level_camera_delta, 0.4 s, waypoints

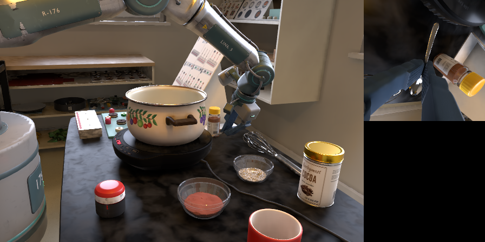R 157 355 961, -24 88 40, -46 -47 75, 4. Base. Camera 397, 1 32 95, 100 -2 0

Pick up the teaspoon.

R497404493499501501496 B500500500
